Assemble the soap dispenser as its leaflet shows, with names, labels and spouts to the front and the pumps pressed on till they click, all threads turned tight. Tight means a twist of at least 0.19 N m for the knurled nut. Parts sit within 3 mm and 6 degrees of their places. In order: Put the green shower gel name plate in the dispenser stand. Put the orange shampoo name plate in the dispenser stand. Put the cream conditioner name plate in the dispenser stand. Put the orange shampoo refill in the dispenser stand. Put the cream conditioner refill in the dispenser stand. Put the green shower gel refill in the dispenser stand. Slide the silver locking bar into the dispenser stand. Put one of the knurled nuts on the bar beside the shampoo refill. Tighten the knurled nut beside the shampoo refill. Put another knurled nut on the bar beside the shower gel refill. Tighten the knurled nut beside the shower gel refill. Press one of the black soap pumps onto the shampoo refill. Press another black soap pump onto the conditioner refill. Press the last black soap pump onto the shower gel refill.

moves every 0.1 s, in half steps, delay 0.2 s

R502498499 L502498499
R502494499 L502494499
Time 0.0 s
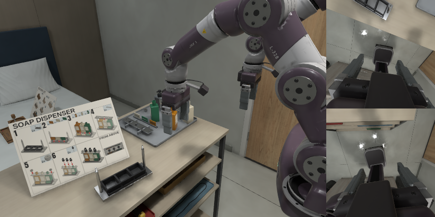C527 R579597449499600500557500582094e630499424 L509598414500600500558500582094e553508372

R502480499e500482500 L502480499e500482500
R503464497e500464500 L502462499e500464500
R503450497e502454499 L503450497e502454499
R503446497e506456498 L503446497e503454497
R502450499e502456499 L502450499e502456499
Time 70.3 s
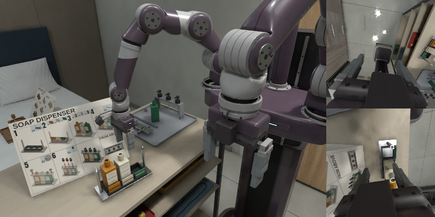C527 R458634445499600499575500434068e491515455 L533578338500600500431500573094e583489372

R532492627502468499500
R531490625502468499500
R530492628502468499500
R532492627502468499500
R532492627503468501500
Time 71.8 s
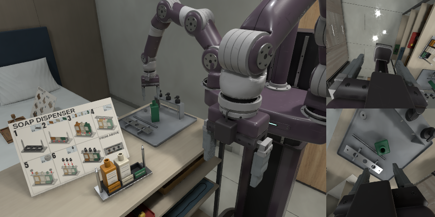C527 R480629543499600499599501514068e509517514 L533578338500600500431500573094e583489372

R504532516
R502520506
R503506501503498501500
hold
R501498497500500500500
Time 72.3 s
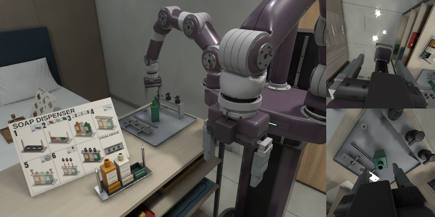C527 R481635550500600500598501520068e509522517 L533578338500600500431500573094e583489372

hold
R502498499
hold
hold
hold
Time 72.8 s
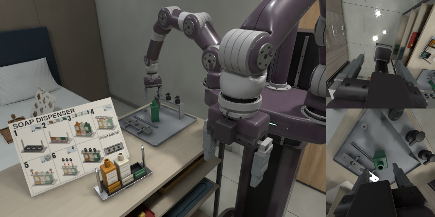C527 R481635549500600500598500520068e509522517 L533578338500600500431500573094e583489372

hold
R502522499
R503544501
R503556501
R502554499
R504542499
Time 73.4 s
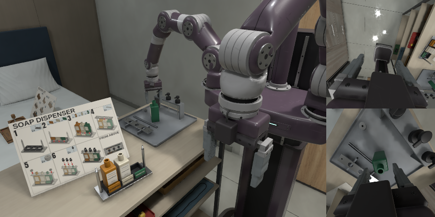C527 R481641550500600500598500520068e508526519 L533578338500600500431500573094e583489372

R504526499
R504510499
hold
hold
R500498500501500502460
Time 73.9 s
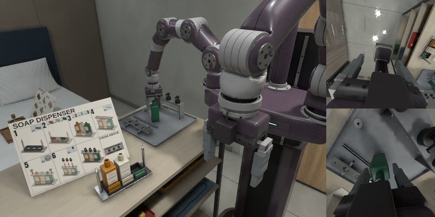C527 R481650550500600500598500520068e506534521 L533578338500600500431500573094e583489372

R502498499500500500460
R502498499500500500460
R502498499500500500490
R502498499501500502490
R502498499501500502490
R500498500500500500500
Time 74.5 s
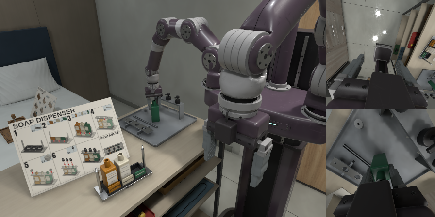C527 R481650550500600500598500520048e506534521 L533578338500600500431500573094e583489372

hold
hold
R502498499
hold
hold
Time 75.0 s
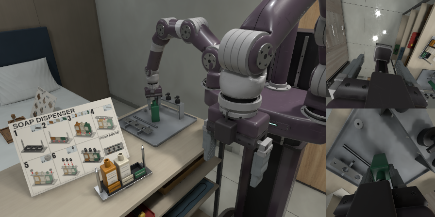C527 R481650550500600500598500520048e506534521 L533578338500600500431500573094e583489372

R502480499
R501460497
R500444489500494500500
R498440475500488500500
R496448448500474500500
